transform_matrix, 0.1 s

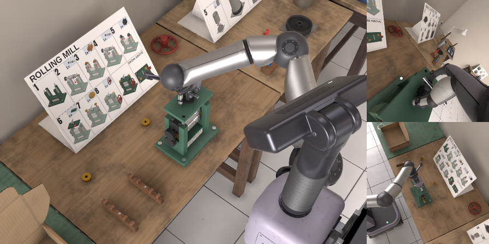R 501 -209 221, 5 0 -100, 7 -100 0, 34, tips 12 3 105, 16 27 80, 4 72 104, -9 24 78. Base. Camera -21 465 1241, 37 -46 -81, -78 -62 0
matrix: 0.996 0.071 0.046 0.501 0.071 -0.997 0.003 -0.209 0.046 0.000 -0.999 0.221; gripper: 0.034; thumb: 0.012 0.003 0.105; index: 0.016 0.027 0.080; middle: 0.004 0.072 0.104; ring: -0.009 0.024 0.078
base: 0.000 0.000 0.000

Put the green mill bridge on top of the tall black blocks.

matrix: 0.996 0.071 0.057 0.502 0.071 -0.997 0.003 -0.208 0.057 0.001 -0.998 0.219; gripper: 0.033; index: 0.015 0.024 0.074; middle: 0.003 0.072 0.104; ring: -0.010 0.021 0.071
